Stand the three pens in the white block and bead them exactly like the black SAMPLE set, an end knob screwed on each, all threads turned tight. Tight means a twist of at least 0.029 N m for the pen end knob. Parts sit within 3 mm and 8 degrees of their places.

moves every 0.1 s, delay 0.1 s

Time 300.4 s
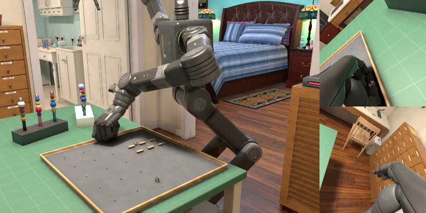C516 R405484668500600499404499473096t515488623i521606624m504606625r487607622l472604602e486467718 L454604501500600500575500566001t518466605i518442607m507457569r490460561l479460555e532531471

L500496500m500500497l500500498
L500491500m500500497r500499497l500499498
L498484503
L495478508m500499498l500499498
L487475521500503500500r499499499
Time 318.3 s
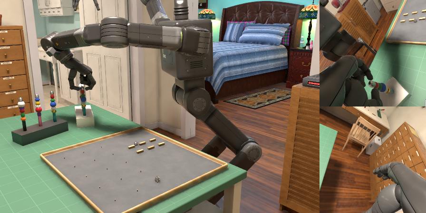C516 R404484669500600499404500473096t515488623i521606624m504606625r487607622l472604602e486467718 L423569550500600500400500495011t518472607i517434607m507457568r490459560l479460554e464510517

Li500500501m500499505r500500502
Lr500500502l500500502
L501499499500494500500i500501500r500500502l500500502
L501499499500482500500r500500502
L500499499500469500500r500500502e507502485
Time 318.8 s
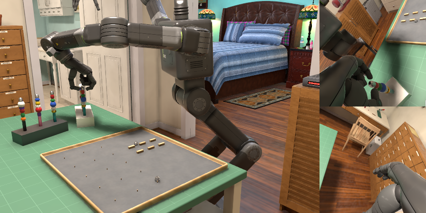C516 R404484669500600499404500473096t515488623i521606624m504606625r487607622l472604602e486467718 L423569550500600500401500488011t518472607i517434608m507457574r490460564l479461559e465510515

L500499499501457500500
L500499499501450500500e519499467
L501499498501448500500
L500499498500447501500e528495461
L500499499500447501500
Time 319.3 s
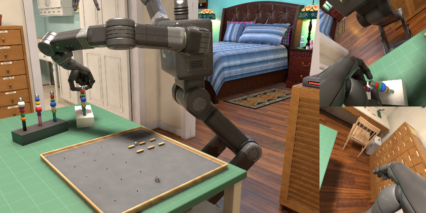C516 R404484668500600499404500473096t515488623i521606624m504606625r487607622l472604602e486467718 L422569550500600500442500419011t518472607i517434608m507456574r490460566l479461559e475510499

L501498499501447500500e534490465
L501498498501447501500
Re499500500 L501499498501448501500e533479476
L501499498501451501500
L501498499500456501500e521467495
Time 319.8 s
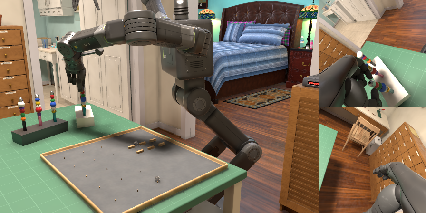C516 R404484668500600499404500473096t515488623i521606624m504606625r487607622l472604602e486467718 L422569549500600499533499405011t518472607i517434608m507456574r490460566l479461559e492501486

L502498500500463501500e513462505
L502499500500469501500e506455516
L501499500500471500500
L501499499500473500500e497450536
L501499499500476500500e498466527
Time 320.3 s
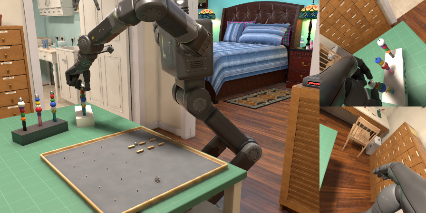C516 R404484668500600499404500473096t515488623i521606624m504606625r487607622l472604602e486467718 L422569549500600499582499442011t518472607i517434608m507456574r490460566l479461559e495478496

L502499499501479500500e499487512
L501500499501480500500e499502499
L501499498500480500500e498512492
L500499498500475500500e496521487
L501499499500464500500e488530489
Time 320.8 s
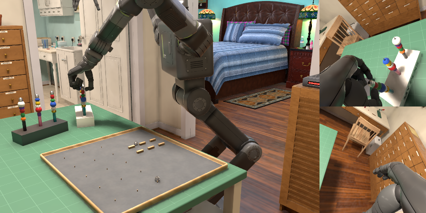C516 R404484668500600499404500473096t515488623i521606624m504606625r487607622l472604602e486467718 L423569548501600499597499477011t518472607i517434608m507456574r490460566l479461559e494479496

L501500500500453500500e478531498
L501499499500447501500
L502499500500449500500
L502499501499458500500
L502500501499470500500
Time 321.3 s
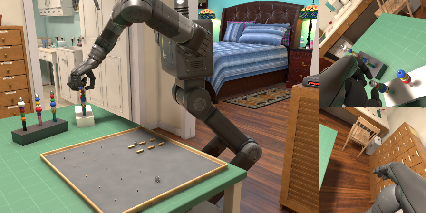C516 R404484669500600499404500473096t515488623i521606624m504606625r487607622l472604602e486467718 L423568548500600500582500557011t518472607i517434608m507456574r490460566l479461559e481486503

L502500500500484499500
L501499499500495499500
hold
hold
Lt500496500i501504500
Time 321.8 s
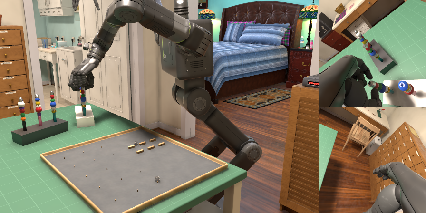C516 R404484668500600499404500473096t515488623i521606624m504606625r487607622l472604602e486467718 L423568548501600500569500572011t518472607i517434608m507456574r490460566l479461559e478487506

Lt500495500i501505500
hold
Li500505500
Lt500499500i500505501
Lt500498500i500505500
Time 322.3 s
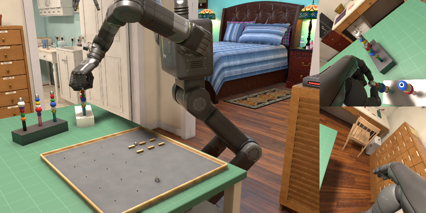C516 R404484669500600499404500473096t515488623i521606624m504606625r487607622l472604602e486467718 L423568549501600500569500572004t518467607i518440608m507456574r490460566l479461559e478487506

Lt500501499i500501499
Lt500498498i500502498m500500498r500500498l500500499
Lt501497497i501503497m500500497r500500497l501500497
Lt501495498i501504498m500500497
Li501505498m500500497r500500497l501499497
Lt500496499m500500497r500500497
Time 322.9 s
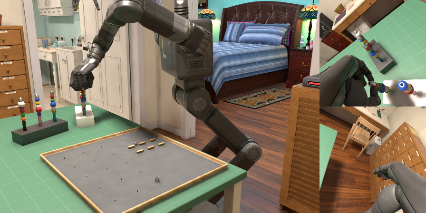C516 R404484669500600499404500473096t515488623i521606624m504606625r487607622l472604602e486467718 L423569549501600500569500572002t518466606i519442607m507456571r490460563l479461557e478487506

L501499499m500500497l500500498
Lm500500497r500500497l500500498
L501499499500503500500e502498499
L501499499500513500500m500500497r500499497l500499498e508496492
L501499499500525500500
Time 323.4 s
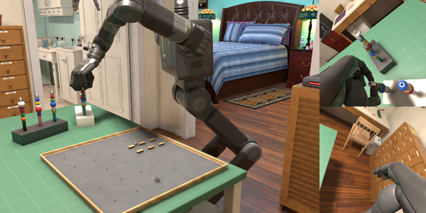C516 R404484669500600499404500473096t515488623i521606624m504606625r487607622l472604602e486467718 L423569549501600499572500569002t518466606i519443608m507456566r490460559l479460553e480486505

L500499498501537500500
L500500498501545500500m500499498r500499499l500499499e528507466
L500500499501549500500
L500499500500547501500e525507475
L500499500500542501500r499499499l500500499e519501485
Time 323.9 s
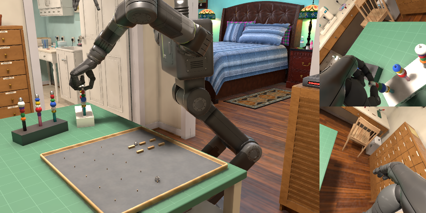C516 R404484668500600499404500473096t515488623i521606624m504606625r487607622l472604602e486467718 L423569548501600499600499503002t518466606i519443608m507455563r490458557l478458552e493489490

L500499500501536500500e512497493
L500499500501533500500
L499499500501530501500e505513490
L500499500501529501500e502532485
L500499499500530500500e499545484
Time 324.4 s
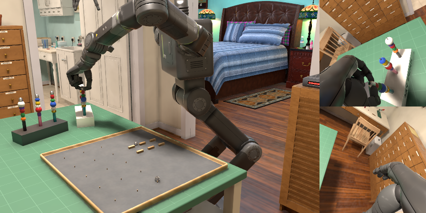C516 R404484669500600499404499473096t515488623i521606624m504606625r487607622l472604602e486467718 L422569549500600499583500444002t518466606i519443608m507455563r490458556l478458551e497494485

L500500499500534500500e496546489
L501500499500538500500
L501499500500542500500
L501499501500546500500
L501500502500549500500e470515522
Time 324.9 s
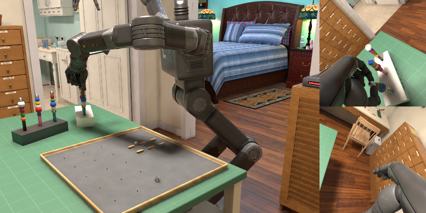C516 R404484668500600499404500473096t515488623i521606624m504606625r487607622l472604602e486467718 L422568549500600499538499408002t518466606i519443608m507455563r490458556l478458551e493510484

L501500502500550500500
L501499501500550500500
L502500500500550500500e468504535
L502499500500550500500
L502499500499549501500
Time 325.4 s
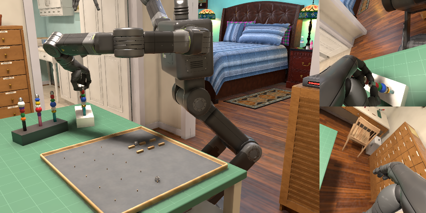C516 R404484668500600499404500473096t515488623i521606624m504606625r487607622l472604602e486467718 L423569550500600501444501417002t518466606i519443608m507455563r490458556l478458551e473516501

L502500500499546501500e478496534
L502499499499539500500
L501499499498527500500e489492521
L501499499498513501500
L501499498499504501500
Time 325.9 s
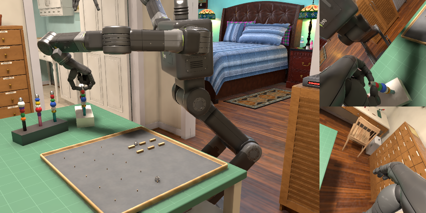C516 R404484669500600499404500473096t515488623i521606624m504606625r487607622l472604602e486467718 L423569550500600501405501469002t518466606i519443608m507455563r490458556l478458551e466514513

hold
hold
hold
L501499500t500498499i500502499
Lt500501500i500501500
Li500499500
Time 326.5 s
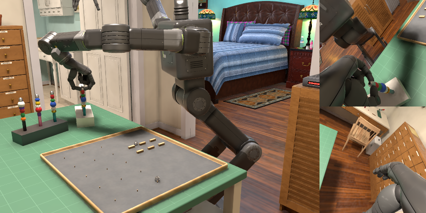C516 R404484669500600499404500473096t515488623i521606624m504606625r487607622l472604602e486467718 L423569550500600501404500471003t518467606i518442608m507455563r490458556l478458551e466514513

Lt500502500i500498500
Lt500502500i500498500
Lt500503501i500497500
Lt499505500i499494500m500501504r500500503l500501503
Lt499503500m500502507r500501504
Lm500502507r501503504l501502506
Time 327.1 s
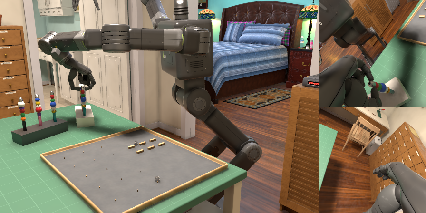C516 R404484669500600499404500473096t515488623i521606624m504606625r487607622l472604602e486467718 L423569550500600501404500471010t517472607i518437608m507456565r490458558l478459552e466514513

Lm499500506r500501505
Lt500499500m499499504r500501505l500500503
Lm500499503r500500504l500500502
L501499499500494500500l500500502
L501499499500483500500m500500501r500500502
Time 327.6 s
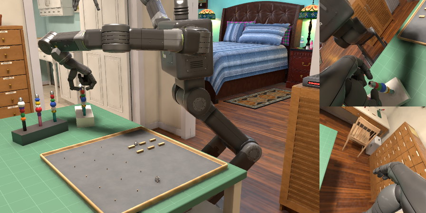C516 R404484669500600499404500473096t515488623i521606624m504606625r487607622l472604602e486467718 L423569550500600500405500470011t517472607i517434608m506457573r490460565l478460558e466514512

L500499499500470500500r500500501l501500501e511501481
L500499498500459500500
L500499498500453500500e523498466
L501499499501450501500
L501498499501449501500
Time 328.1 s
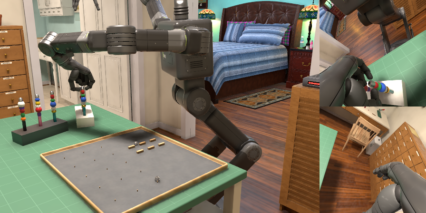C516 R404484668500600499404500473096t515488623i521606624m504606625r487607622l472604602e486467718 L422569550500600499443499418011t517472607i517434608m506457574r490460566l479461559e476514498

L500498498501448501500e535493464
L500499498501449500500
L501499498501448500500
L501499499501452501500e529480481
L501498499500457501500
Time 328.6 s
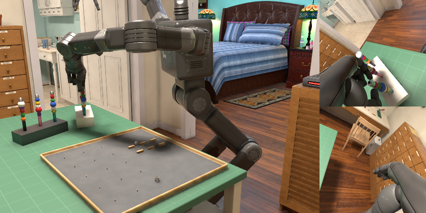C516 R404484668500600499404500473096t515488623i521606624m504606625r487607622l472604602e486467718 L422569549501600499533499405011t517472607i517434608m506457574r490460566l479461559e493508484

L501498499500462501500e513465500
L502499499501465501500
L502499499501468500500
L502499499500470500500e501483506
L502499499500468500500e498502501
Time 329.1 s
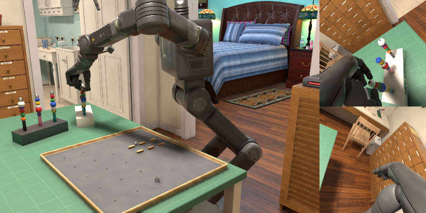C516 R404484669500600499404500473096t515488623i521606624m504606625r487607622l472604602e486467718 L423569548500600500583500445011t517472607i517434608m506457574r490460566l479461559e497493486

L501499499500465500500e495518496
L500499499500461500500e488518501
L500499499500456500500
L501499500500452500500e472495524
L501499500499450500500
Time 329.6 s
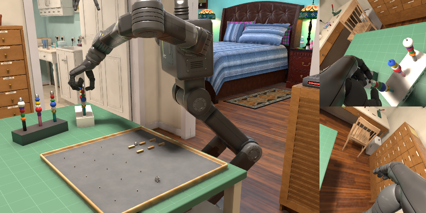C516 R404484668500600499404500473096t515488623i521606624m504606625r487607622l472604602e486467718 L423569548501600500599499512011t517472607i517434608m506457574r490460566l479461559e489498489

L501499500499450500500e466493536
L502500500499456500500
L502500500499466500500
L502499499500479499500
hold
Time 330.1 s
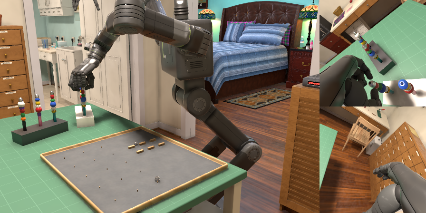C516 R404484669500600499404500473096t515488623i521606624m504606625r487607622l472604602e486467718 L423569549500600500564500576011t517472607i517434608m506457574r490460566l479461559e477497502

hold
hold
L501500500t500498500i500502500
Lt501495500i501505500
L501500500i501505500
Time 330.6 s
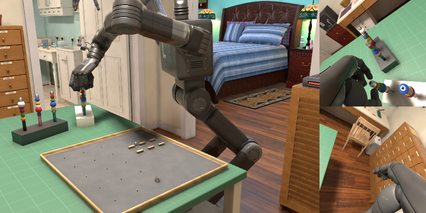C516 R404484669500600499404500473096t515488623i521606624m504606625r487607622l472604602e486467718 L423569548501600500562500578009t517471607i517435608m506457574r490460566l479461559e476497502

Lt500497500i501505500
Lt500498500i501505500
Li500505500
Lt500501499i500501499
Lt500499497i500503497m500500498r500500498l500500498
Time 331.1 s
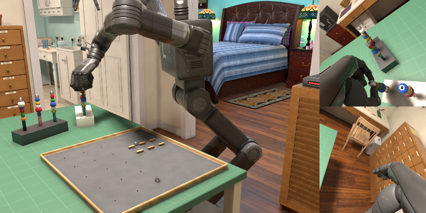C516 R404484669500600499404500473096t515488623i521606624m504606625r487607622l472604602e486467718 L423569549501600500562500578003t518467607i518442609m506457574r490460566l479461559e476497503

Lt500497497m500500497r500500497
Lt501496498i501505498m500500497l501500497
Lm500500497r500500497
Lt500497499m500500497r500500497l501499498
Lm500500497r500500497l500500498
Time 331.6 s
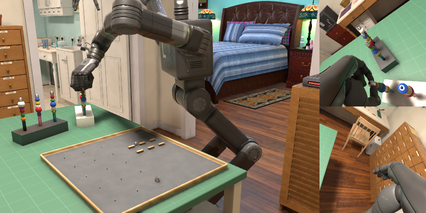C516 R404484669500600499404500473096t515488623i521606624m504606625r487607622l472604602e486467718 L423569549501600500562500578002t518466606i519442608m506457570r490460562l479460556e476497503

Lm500500497r500500497l500500498
hold
L501499499500509500500m500500497r500499497l500499498
L501499499500520500500e511497488
L500499498500533501500
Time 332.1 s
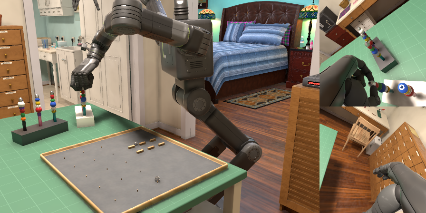C516 R404484669500600499404500473096t515488623i521606624m504606625r487607622l472604602e486467718 L423569549501600500569500573001t518466606i519442608m506457565r490460558l479460553e478496500

L500499499500543501500m500499498r499499499l500499498e527502470
L500499499501548500500
L500499499501549500500e531507471
L500499499501547500500m500499499r500499499
L500499500501543501500e521501485
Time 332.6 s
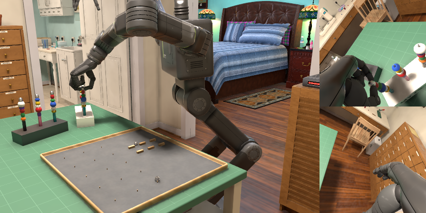C516 R404484668500600499404500473096t515488623i521606624m504606625r487607622l472604602e486467718 L423569548501600499599499510002t518466606i519442608m506456563r490459557l478458551e491498488

L500499500501540501500
L499499500501536500500
L499499500501534500500
L500499500500534501500e499509498
L500499500500535501500
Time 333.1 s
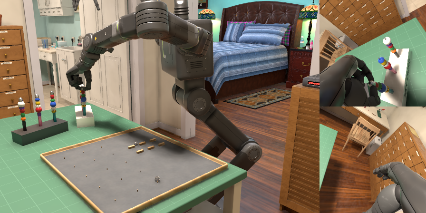C516 R404484669500600499404500473096t515488623i521606624m504606625r487607622l472604602e486467718 L423569549500600500579499439002t518466606i519442608m506455562r490458556l478458551e497501483

L500499500500535500500
L501500500500538500500
L501499501500544500500e478521512
L501500501500549500500
L501499502500551500500
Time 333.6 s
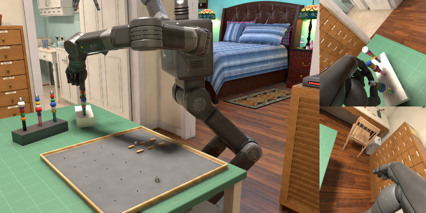C516 R404484668500600499404500473096t515488623i521606624m504606625r487607622l472604602e486467718 L422569549500600499519499402002t518466606i519442608m506455562r490458556l478458551e488512487

L501499501500550500500e467510530
L502499501500549500500
L502499500500550500500e469500537
L502499500499550500500
L502499500499545500500
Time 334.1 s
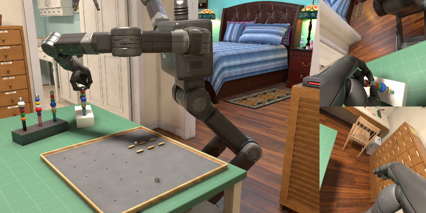C516 R404484668500600499404500473096t515488623i521606624m504606625r487607622l472604602e486467718 L423569550500600501434501425002t518466606i519442608m506455562r490458556l478458551e471516504

L502499500499536500500e484497527
L502499499499524501500
hold
L501499498499503500500
hold
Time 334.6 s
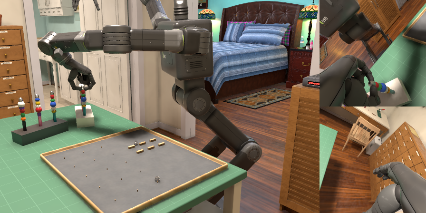C516 R404484669500600499404500473096t515488623i521606624m504606625r487607622l472604602e486467718 L423569550500600501408500462002t518466606i519442608m506455562r490458556l478458551e466515511

hold
Lt501497499r500499500
Lt500499500i500502499
Lt500501500i500499500r500501500
Lr500501500
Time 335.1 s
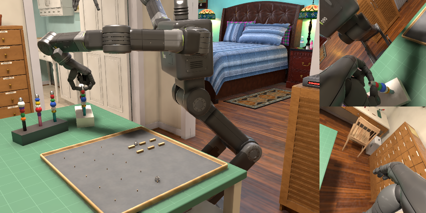C516 R404484669500600499404500473096t515488623i521606624m504606625r487607622l472604602e486467718 L423569550500600500407500462003t518466606i519442608m506455562r490457556l478458551e466515511

Lt500502500i500498500
Lt500503500i500498499
Lt500504500i500496500
Lt500504500i499495500m500501505r500500503l500501503
Lt500502500m500502507r500501504
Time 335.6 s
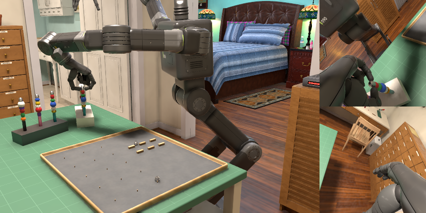C516 R404484669500600499404500473096t515488623i521606624m504606625r487607622l472604602e486467718 L423569550500600500407500462009t518471606i519438608m506455563r490458556l478458551e466515511

Lm500501508r500501508l501502506
Lm500500506l500501503
Lm500500505
Lr500500502l500500502
L501499500500492500500
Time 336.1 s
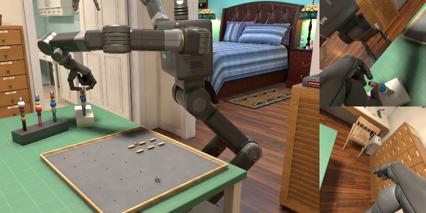C516 R404484669500600499404500473096t515488623i521606624m504606625r487607622l472604602e486467718 L423569550500600500407500462011t518472606i518435608m506457573r490460565l478460556e466515511

L501499500500480500500r500500501
L500500499500467501500l500500502
L500500498500457501500e521499468
L500499498500451500500l501500501
L500498498501449500500e531495463
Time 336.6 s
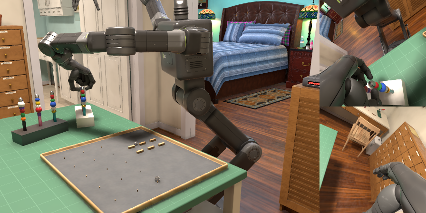C516 R404484668500600499404500473096t515488623i521606624m504606625r487607622l472604602e486467718 L422569550500600499439499421011t518472606i518435608m506457574r490460566l478461559e475515499

L501499498501448501500
L501499498501449501500
L501499499501450501500e533487473
L501499499500451501500
L501498499501455501500
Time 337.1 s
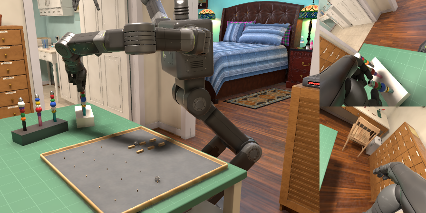C516 R404484668500600499404500473096t515488623i521606624m504606625r487607622l472604602e486467718 L422569549500600499526499404011t518472606i518435608m506457574r490460566l479461559e492509484

L501498499501461501500e517471495
L501499499501465500500
L501499499500466500500e505463508
L502500499500468500500e502476507
L502499500500469500500e500495502
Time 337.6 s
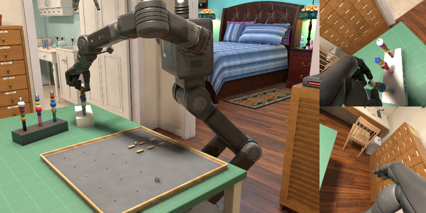C516 R404484668500600499404500473096t515488623i521606624m504606625r487607622l472604602e486467718 L422569548500600499581499442011t518472606i518435608m506457574r490460566l479461559e497495485

L502499500500467500500e496513498
L501499498500460500500e489522500
L500498498500454501500
L500499499500452501500
L501500500500450500500e468494529
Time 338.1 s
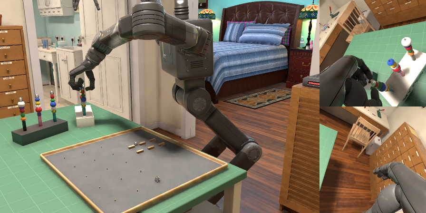C516 R404484668500600499404499473096t515488623i521606624m504606625r487607622l472604602e486467718 L423569548500600500600500508011t518472606i518435608m506457574r490460566l479461559e490500488

L502499501500449500500
L502499500499451500500
L502499500499459499500e474494532
L502500500499469499500e481491528
L502499499500483499500
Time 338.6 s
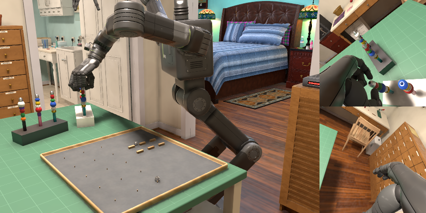C516 R404484669500600499404499473096t515488623i521606624m504606625r487607622l472604602e486467718 L423569549500600500562500578011t518472606i518435608m506457574r490460566l479461559e475497503

hold
L501499499500499500500
hold
hold
Lt500497500i500504500
